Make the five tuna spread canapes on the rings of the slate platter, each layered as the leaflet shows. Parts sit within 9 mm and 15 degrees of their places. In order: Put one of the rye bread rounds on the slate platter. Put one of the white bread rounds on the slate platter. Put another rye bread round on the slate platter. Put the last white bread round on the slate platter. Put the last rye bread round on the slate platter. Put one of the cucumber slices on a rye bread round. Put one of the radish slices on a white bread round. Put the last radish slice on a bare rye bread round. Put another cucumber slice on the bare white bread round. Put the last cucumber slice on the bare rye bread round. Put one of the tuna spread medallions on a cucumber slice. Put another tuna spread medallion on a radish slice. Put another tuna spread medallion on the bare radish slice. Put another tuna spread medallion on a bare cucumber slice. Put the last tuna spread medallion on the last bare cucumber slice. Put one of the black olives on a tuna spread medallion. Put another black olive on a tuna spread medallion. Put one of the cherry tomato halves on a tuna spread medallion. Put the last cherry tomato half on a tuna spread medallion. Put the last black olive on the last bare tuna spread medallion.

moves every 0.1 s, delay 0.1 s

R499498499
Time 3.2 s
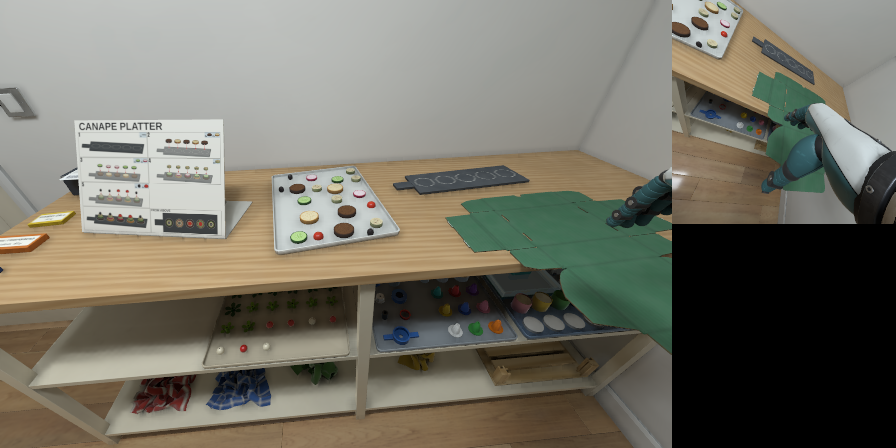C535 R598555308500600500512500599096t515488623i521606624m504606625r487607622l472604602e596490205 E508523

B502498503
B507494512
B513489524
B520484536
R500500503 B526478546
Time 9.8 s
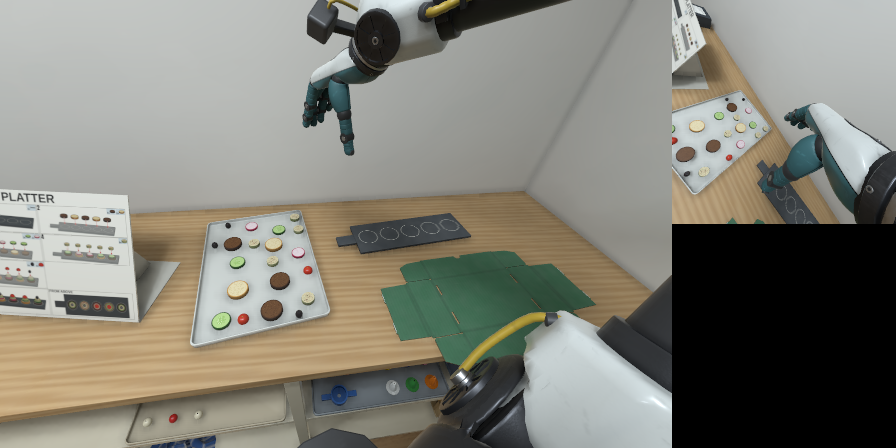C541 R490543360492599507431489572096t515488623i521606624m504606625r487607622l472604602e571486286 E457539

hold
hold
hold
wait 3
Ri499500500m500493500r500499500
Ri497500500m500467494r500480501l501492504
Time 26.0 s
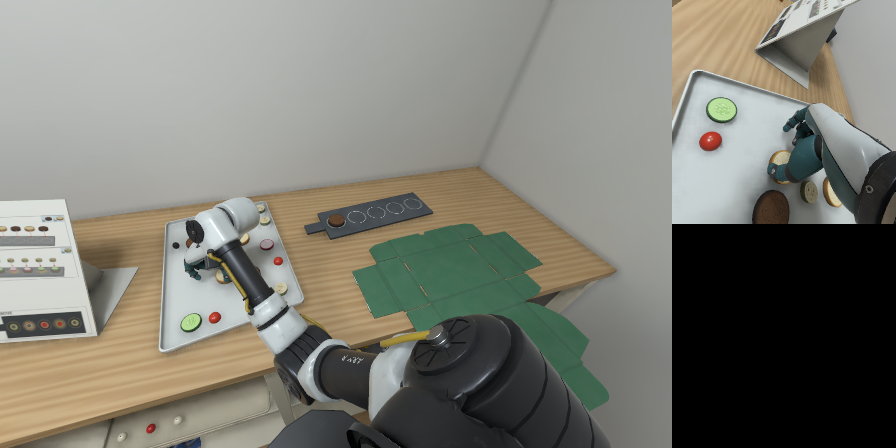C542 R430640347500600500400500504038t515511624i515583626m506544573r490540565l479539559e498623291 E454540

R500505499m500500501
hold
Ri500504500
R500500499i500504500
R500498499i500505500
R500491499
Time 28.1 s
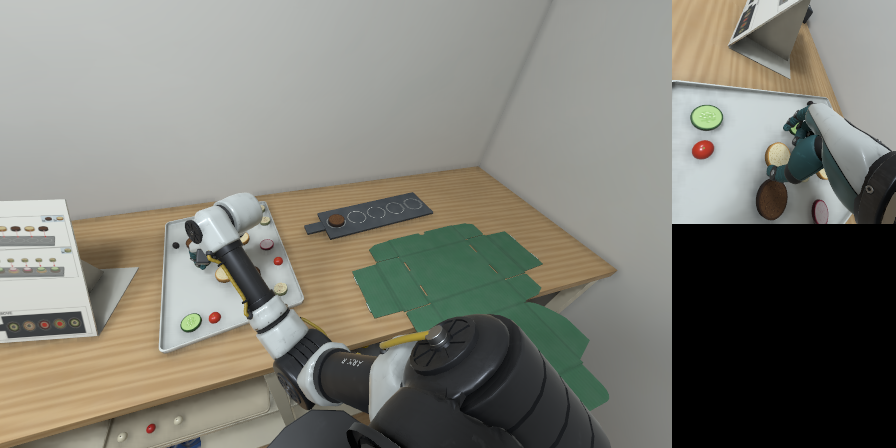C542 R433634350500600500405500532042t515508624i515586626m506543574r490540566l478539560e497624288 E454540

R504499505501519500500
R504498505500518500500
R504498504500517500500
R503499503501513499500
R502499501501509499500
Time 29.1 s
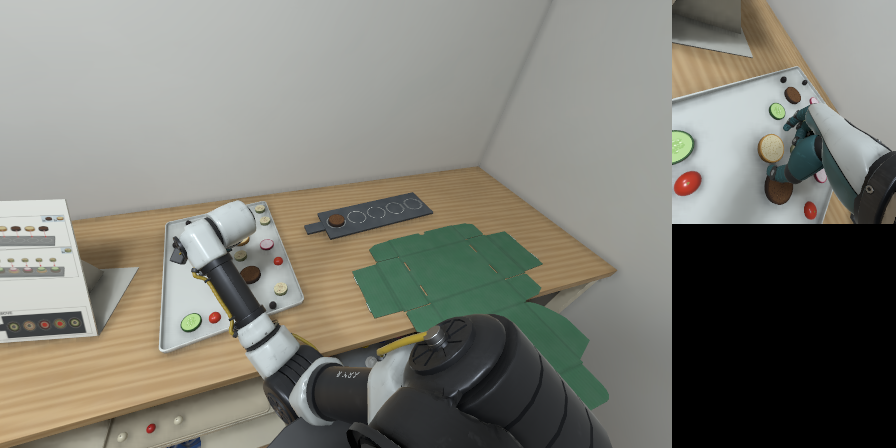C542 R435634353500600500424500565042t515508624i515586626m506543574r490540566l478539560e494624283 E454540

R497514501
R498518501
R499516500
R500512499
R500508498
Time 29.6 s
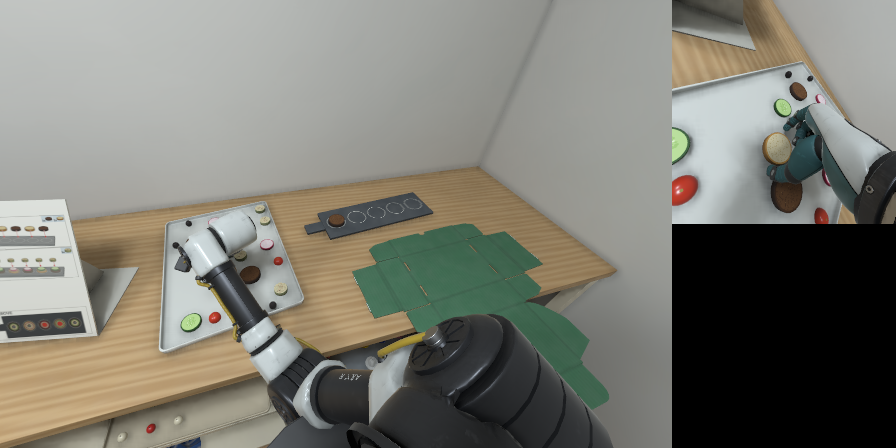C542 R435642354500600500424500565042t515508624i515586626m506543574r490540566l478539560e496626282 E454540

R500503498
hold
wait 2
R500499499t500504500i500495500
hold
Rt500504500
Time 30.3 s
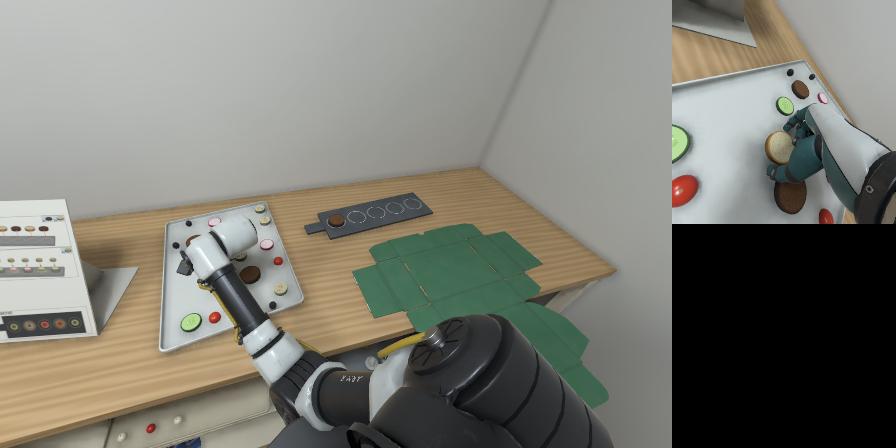C542 R434643354500600500424500565039t515510624i515584625m506543574r490540566l478539560e497626281 E454540

Rt500504500i500495500
Ri500495500
Rt500504500i500495500
Rt500504500i500495500
Ri500495500
Rt500502500i501497500
R500498498t500507499i501493499m500500497r500500498l501500498
R501489499i501492499r500500497
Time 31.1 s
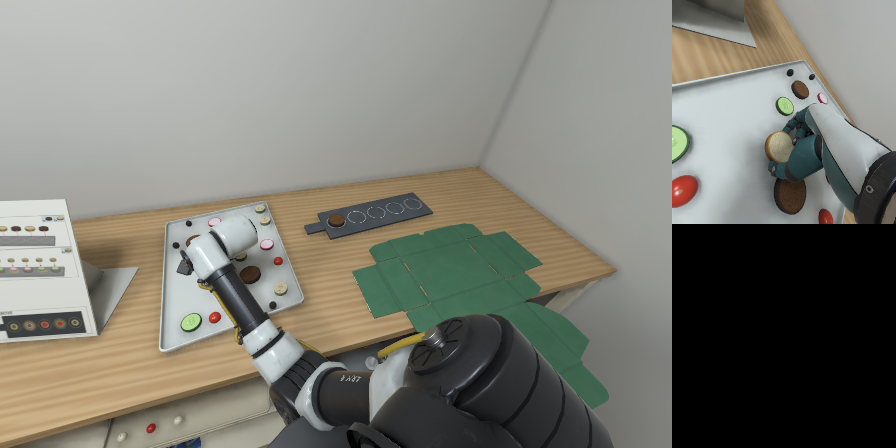C542 R435643354500600500424500565032t515514624i515579625m506544573r490540565l479539559e497626281 E454540

R504479501t501508499i501491499m500500497l501500497
R516471509t501509499m500500497r500500497
R529472518500499499500m500500497r500500497l500500498
R540479526m500500497l500500498
R546488530500499500500m500500497r500500497l500500498
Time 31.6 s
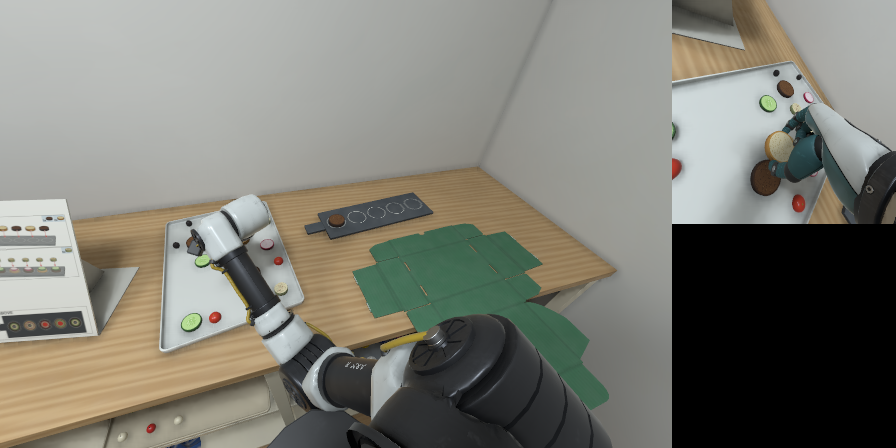C542 R445632361500600500424500565031t515515624i515578625m506544568r490540561l479539555e503625293 E454540

R549496531
R549497531500499500500m500500497r500501497l501501498
R548498531500499500500
R547498530500499500500
R547498530500499500500m500501499r499501499l500501499
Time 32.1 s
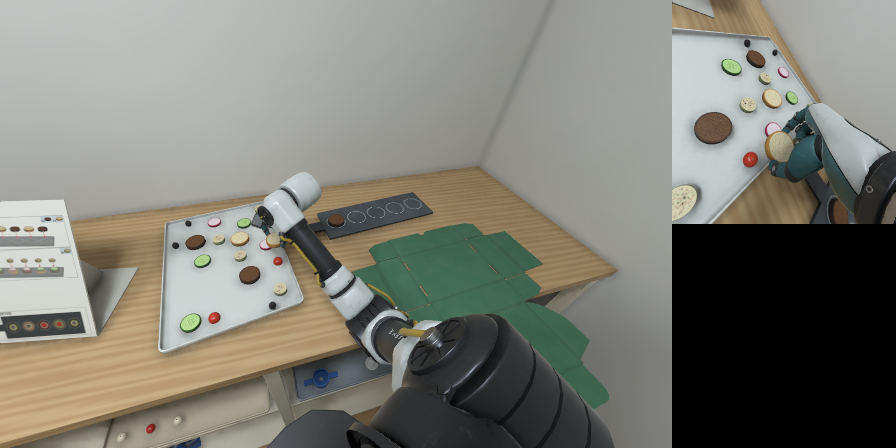C542 R467631377501600500423500564031t515515624i515578625m506544565r490541558l479540553e528623308 E454540

R548498531
R549498531500499501500
R548498531500499501500r500501499l500500499
R548497531
R547497530500499500500
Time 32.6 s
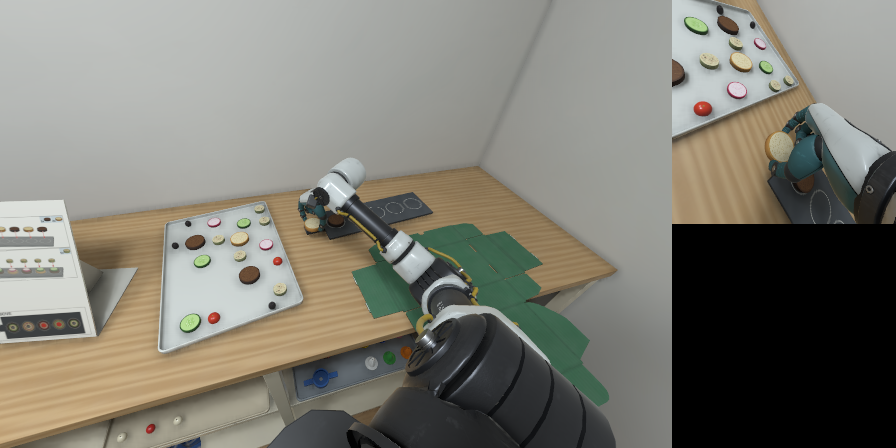C542 R494631396500600500422500562031t515515624i515578625m506545564r490542557l478541552e562604321 E454540

R548498531
R547499531501499500500
R546503530501499500500
R543507527
R532514520500499500500
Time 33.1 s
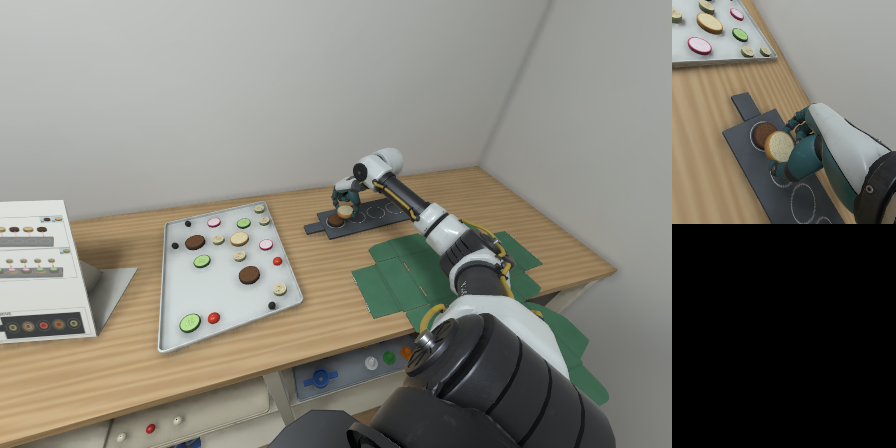C542 R519633412500600500420500561031t515515624i515578625m506545564r490542557l478541551e570591326 E454540

R519518512
R507517504
R502511500
R500505498
hold
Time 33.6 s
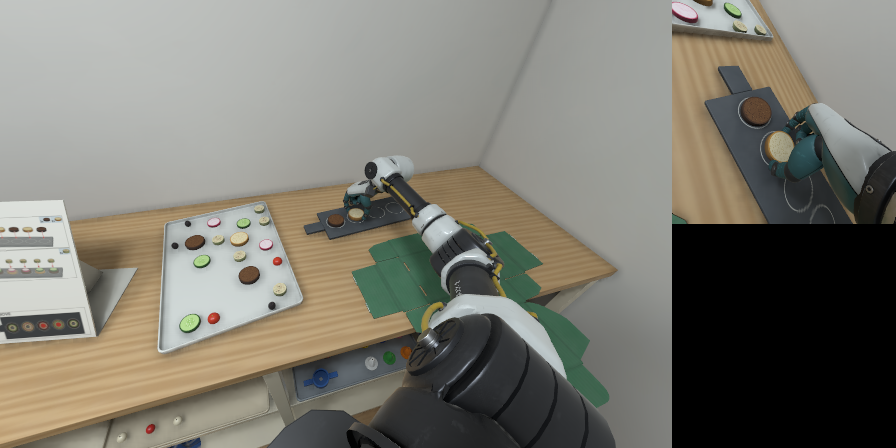C542 R524640416500600500420500560031t515515624i515578625m506545564r490542557l478541551e567593326 E454540

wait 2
R500498498t500504500i500496500
R500499498t500499500i500499500
Rt500498500i500502500
R500497498t500496500i500504500
R499488498t500490500i500511500m500499503r500499502l500499502
R495479496t500489500i500512500m500499506r500500504l500499504
R481475489501501500500t500492500i500508500m500499507r500499503l500499503
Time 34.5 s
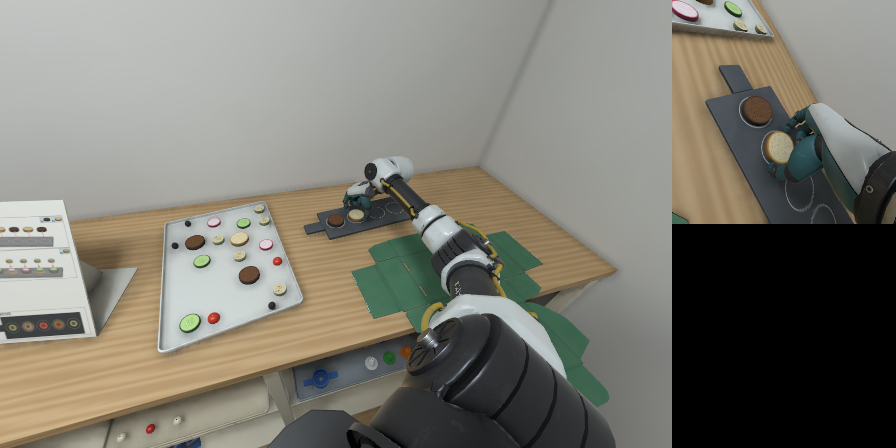C542 R524638416500600500420500560043t515507624i515586626m506544566r490541558l478541552e568592326 E454540

R466477480500502500500m500500506r500499506l501499505
R456484474500503500500m500500504
R452493471500503500500m500500503r500499505l501499504
R451498469500503500500r500500502l500500502
R452499467500503500500r500500502
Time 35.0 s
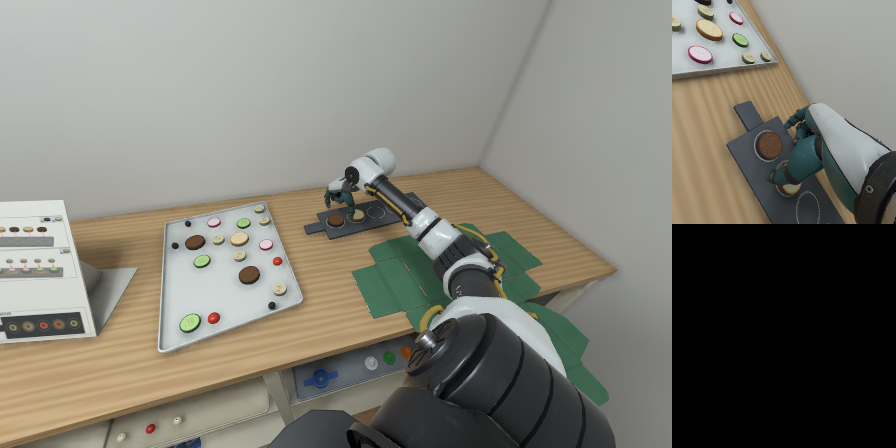C542 R504631405500600500423500563051t515502624i515591626m506543574r490540565l479539559e565600323 E454540

R453499465500503500500r500500501
R454498464500502500500
R455498462500502500500
R456498461500503500500
R458499460500503500500
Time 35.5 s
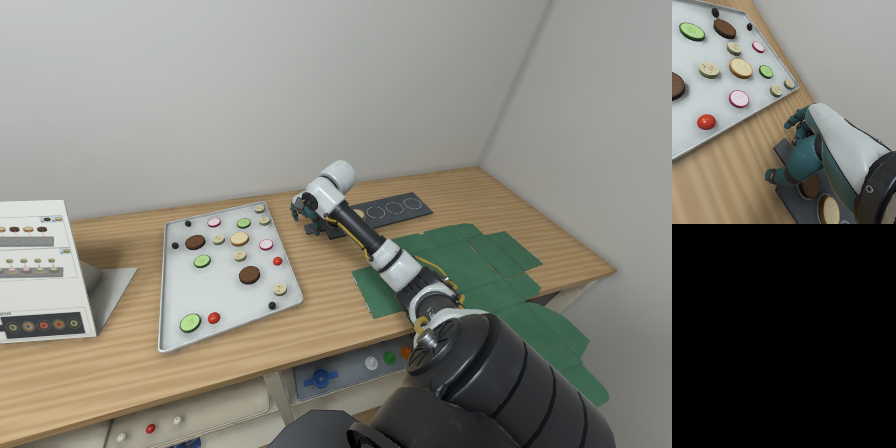C542 R481631386500600500426500567051t515502624i515591626m506543574r490540566l479539559e545617315 E454540

R459499459500503500500
R460499457499503500500
R462498457500502500500
R464499457500502500500
R468501459500502499500
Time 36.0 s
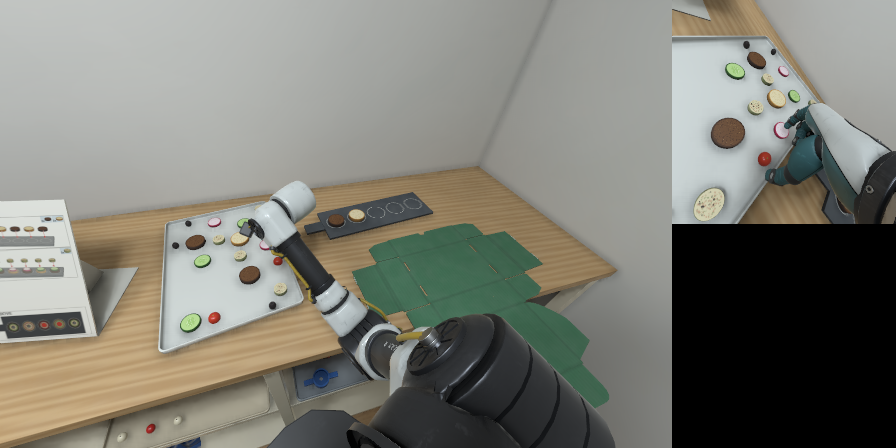C542 R462631366500600500429500571051t515502624i515591626m506543574r490540566l479539559e522627300 E454540

R477505467500502499500
R485507478
R493505489
R498502496
hold
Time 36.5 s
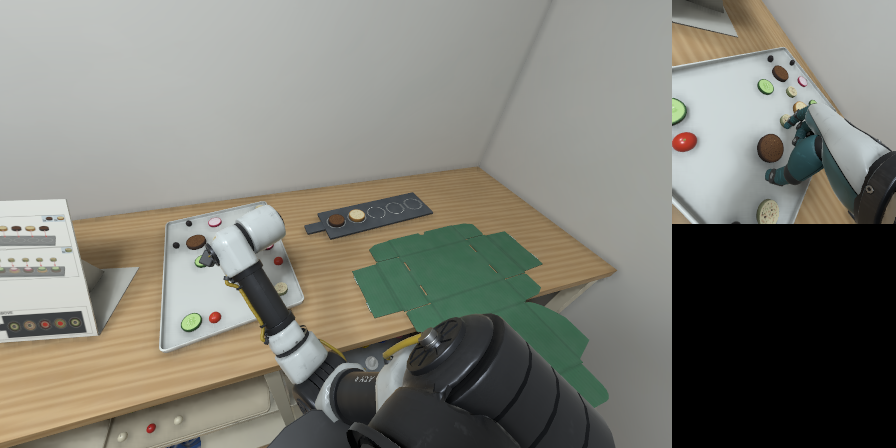C542 R452634353500600500431500573051t515502624i515591626m506543574r490540566l479539559e506630282 E454540

hold
hold
hold
R499506500t500506500i500496500
R498515501
R498519501i500496500
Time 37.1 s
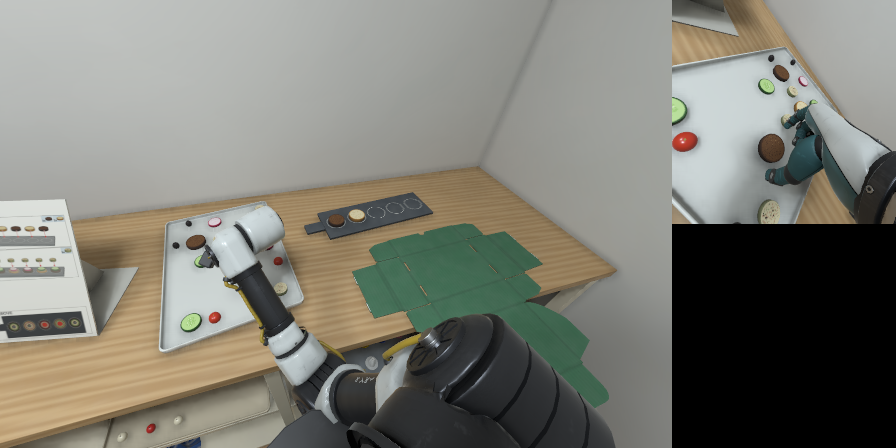C542 R451636353500600500431500573047t515504624i515589626m506543574r490540566l479539559e506631281 E454540

R499516500t500505500i500496500
R499511499t500505500i500496500
R499505499i500496500
R500501499t500504500i500495500
Rt500503500i500495500
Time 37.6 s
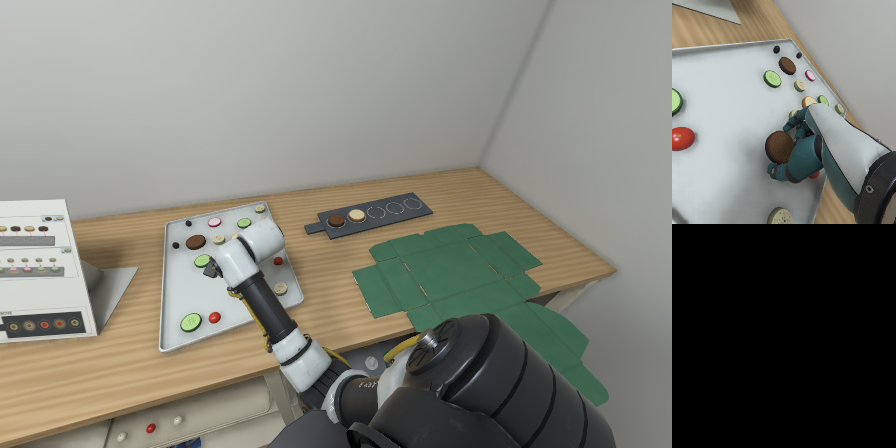C542 R451643353500600500431500573038t515511624i515584625m506543574r490540566l479539559e508632280 E454540

Rt500503500
Rt500503500i500495500
Rt500504500i500495500
Rt500499500i500499500
Rt501504500i501495500m500500499r500500499l500500499
Rt501507499i501492499m500500497r500500497l501500497
hold
R500498499t500508499i501491499m500500497r500500497
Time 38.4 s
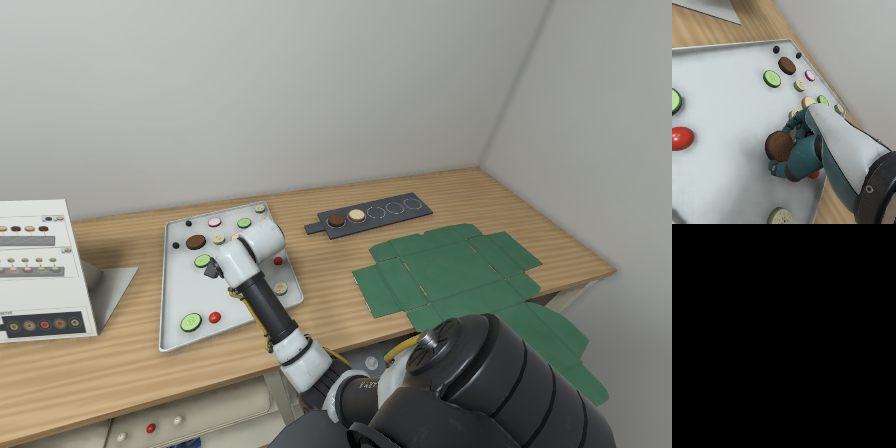C542 R451643353500600500431500573031t515515624i515579625m506543572r490540564l479539557e508632280 E454540

R500490499t500508499m500500497r500500497l500500498
R502480501m500500497l500500498
R511472512m500500497r500500497l500500498
R522471523m500500497r500500497l501501498
R531478533
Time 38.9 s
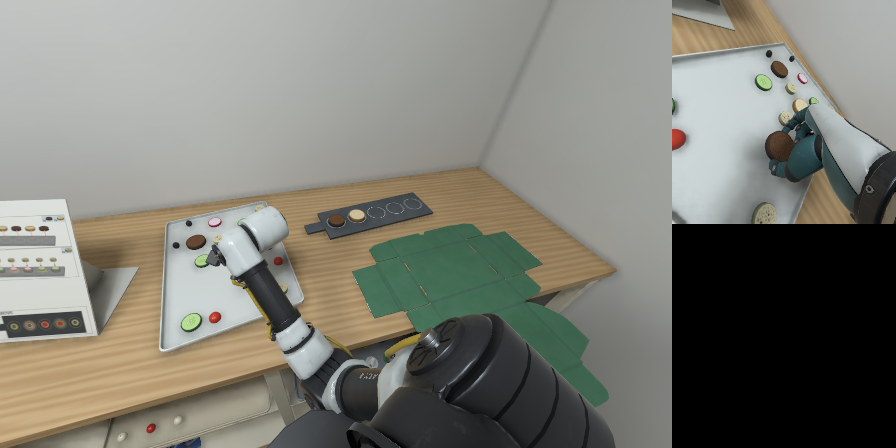C542 R454635357500600500431500573030t515516624i515578625m506543568r490540560l479539555e509631285 E454540

R536487537500499500500m500500497r500501498l500501498
R540494538
R540497536500499501500
R541498535500499501500m500501499r499501499l500501499
R542498535
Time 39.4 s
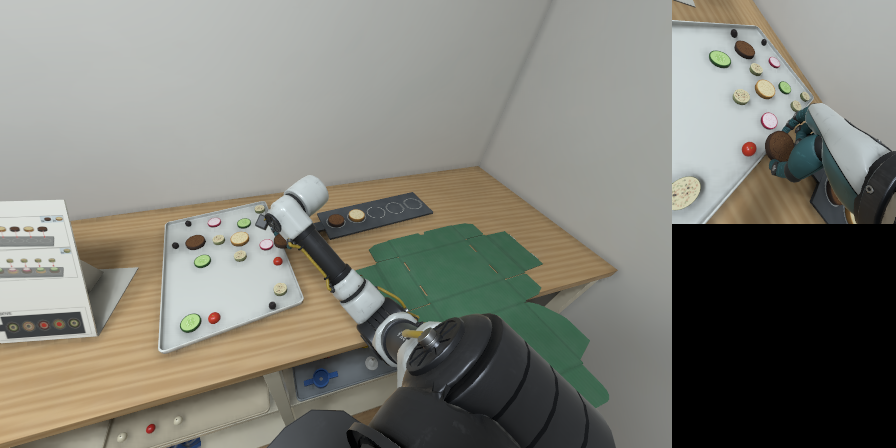C542 R475631378500600500430500571030t515516624i515578625m506544564r490541558l479541552e540621311 E454540

R543497535500499500500
R543497534r500502499
R544498533
R545498531501499500500
R546498530
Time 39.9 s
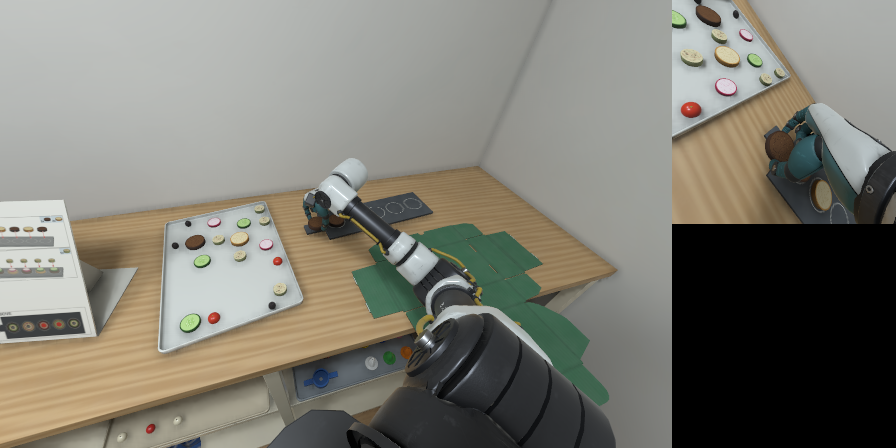C542 R497631397501600500429501570031t515516624i515578625m506544564r490543556l478542551e565603321 E454540

R546498530
R547498529500499500500
R547497527
R548497526501499500500
R548499525501499500500
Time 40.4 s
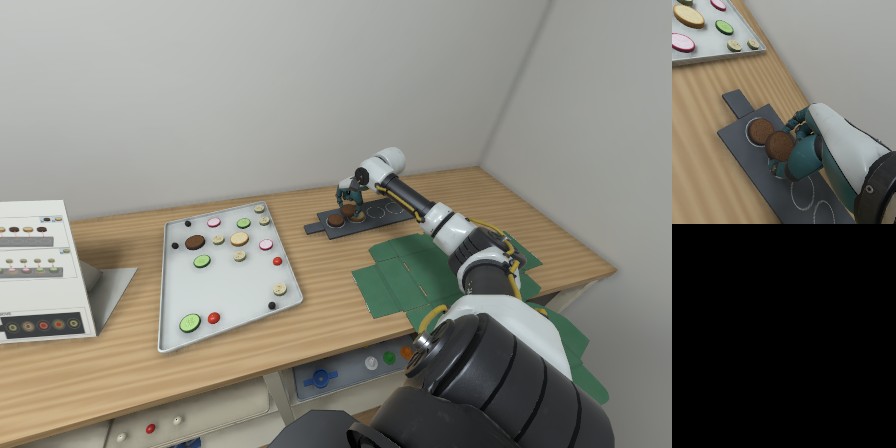C542 R522631413500600500428500569031t515516624i515578625m506544564r490543556l478542551e575588325 E454540

R547503523
R543508521500499500500
R530515513
R517519506
R507516501
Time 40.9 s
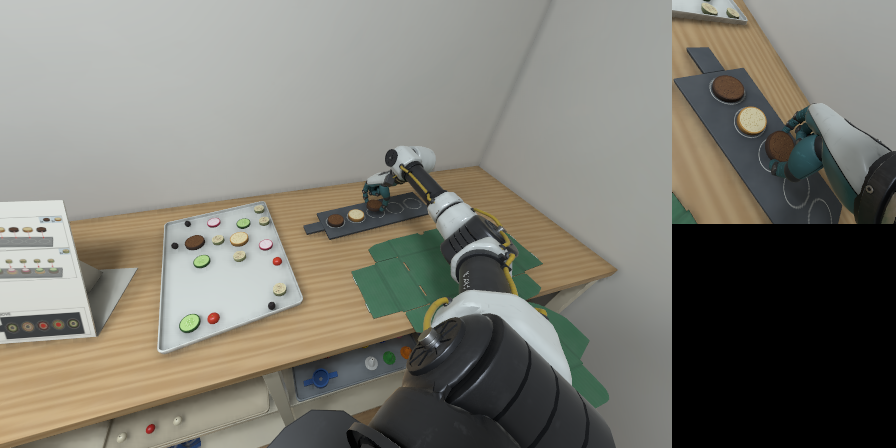C542 R540636422500600500427500568031t515516624i515578625m506544564r490543556l478542551e570586328 E454540

R502510499
R500504498
hold
hold
R500499497t501506500i500494500
Rt500502500i500498500
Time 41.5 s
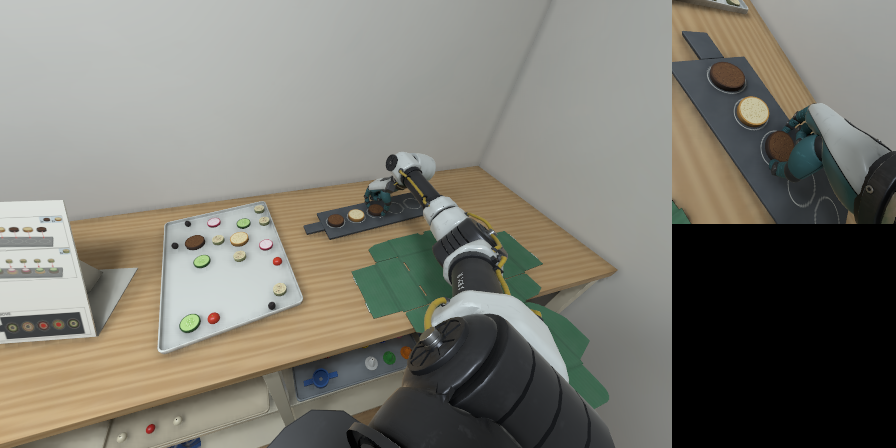C542 R541640423500600500427500568031t515516624i515578625m506544564r490543556l478542551e567589328 E454540

Rt500499500i500501500
R499497498t500497500i500503500
R499489498t500495500i500505500
R496480497t500487500i500513500m500499505r500499502l500499502
R484475492500501500500t500489500i500510500m500500506r500497504l500498505
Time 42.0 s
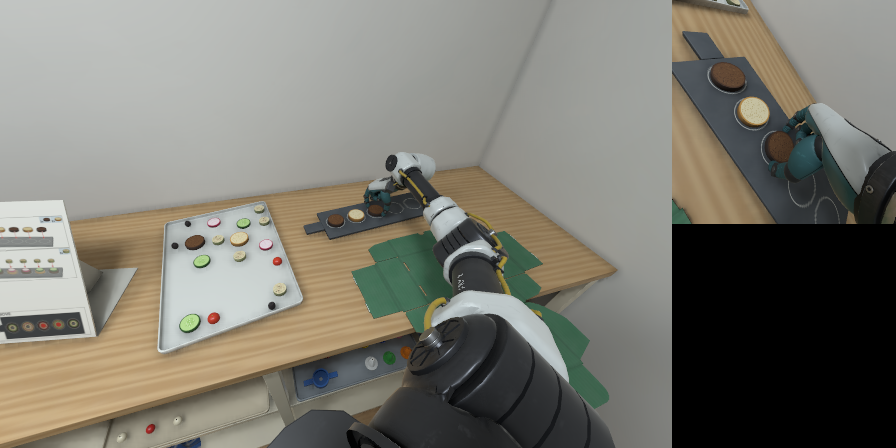C542 R541638423500600500427500568037t515512624i515583626m506544564r490543557l478542552e569587328 E454540

R468477486500502500500m500500506r500498506
R457484483500503500500t500498500m500500506r500499503l500499502
R451492482500504500500r500500502l500500502
R449498481500504501500r500500502
R448499481500504501500m500500501l501500502
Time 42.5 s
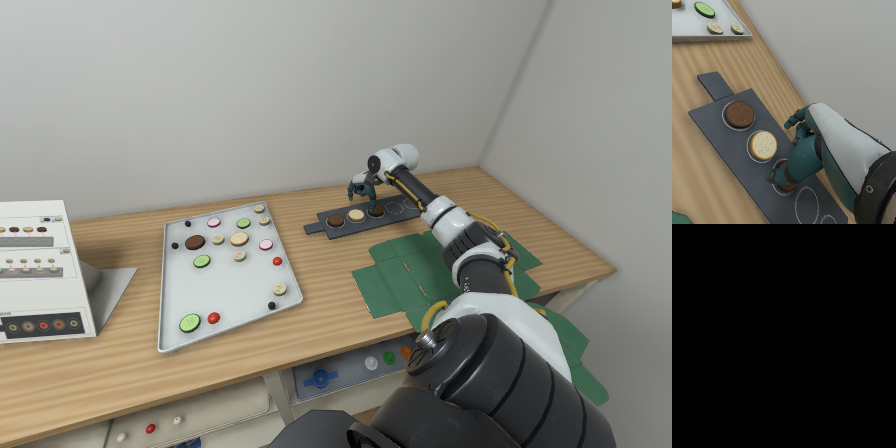C542 R522631416501600500430500572051t515502624i515592626m506544573r490540562l478539557e569592326 E454540

R448498481500504500500m500500501r500500502l501500502
R449498481500504500500r500500502
R449498481500503500500r500500502
R449499482500503500500l500500501
R448498482500504500500
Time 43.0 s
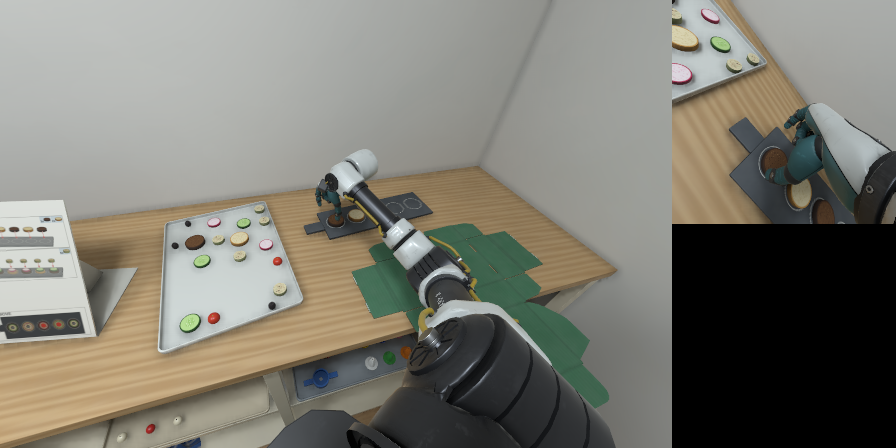C542 R495631407500600500435500576051t515502624i515592626m506544574r490540565l479539559e549608323 E454540

R448498481500504500500
R449498481500504500500
R450499481500503499500
R449498481500503500500
R449498481501504500500
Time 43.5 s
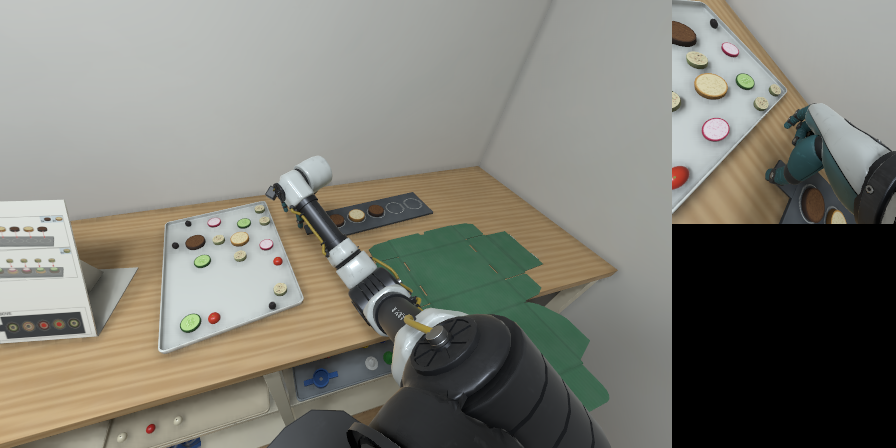C542 R469631397500600500441500580051t515502624i515592626m506544574r490540566l478539560e520615316 E454540

R449498481501504500500
R449499481500504500500
R452499482500503500500
R456501483500503500500
R466505487
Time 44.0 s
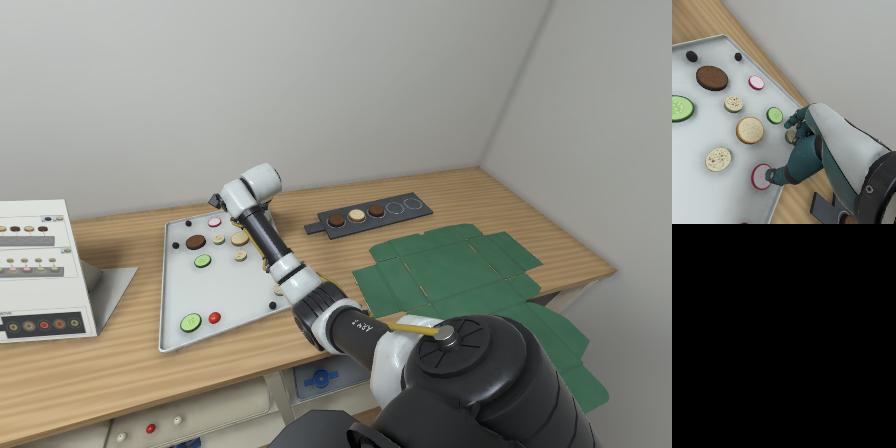C542 R445631389500600500446500584051t515502624i515592626m506544574r490540566l478539560e500614308 E454540

R478507491501502500500
R491505496
hold
R500499499500500500500
hold
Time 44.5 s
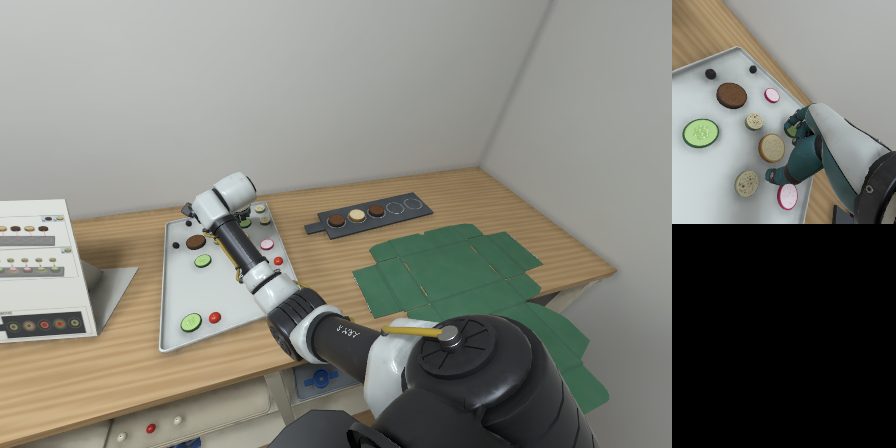C542 R435634385500600500448500586051t515502624i515592626m506544574r490540566l478539560e493612304 E454540

R500498498
R500499499t500505500i500496500
R500506500
R499514502t500505500i500496500
R499517502t500505500i500496500
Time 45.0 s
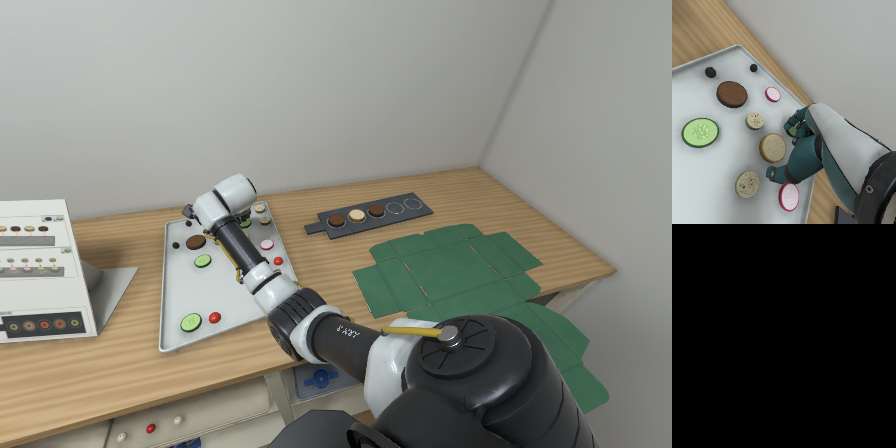C542 R435638386500600500448500586044t515507624i515588626m506544574r490540566l478539560e493612304 E454540

R500515501i500496500
R500510500t500504500i500496500
R500506499t500504500i500495500
Rt500504500
R500499498i500495500
